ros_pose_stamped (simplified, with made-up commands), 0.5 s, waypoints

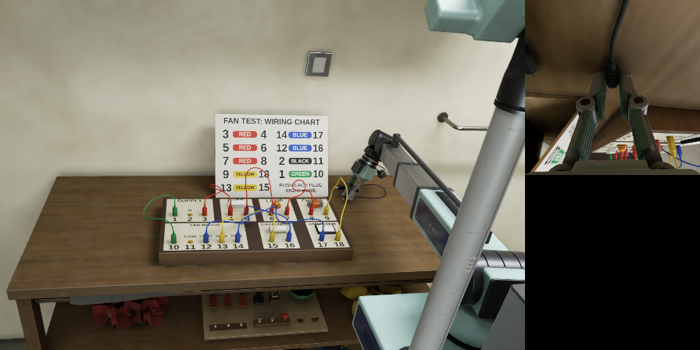R 796 -4 26, -11 41 -91, -96 -27 0, 14. Base. Camera -560 622 884, 85 -18 -49, -16 -98 9
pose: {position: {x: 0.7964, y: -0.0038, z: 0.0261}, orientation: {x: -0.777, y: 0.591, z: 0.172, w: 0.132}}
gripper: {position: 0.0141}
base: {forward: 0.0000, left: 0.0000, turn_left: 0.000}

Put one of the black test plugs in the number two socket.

pose: {position: {x: 0.7932, y: 0.0016, z: 0.0252}, orientation: {x: -0.772, y: 0.598, z: 0.170, w: 0.131}}
gripper: {position: 0.0283}
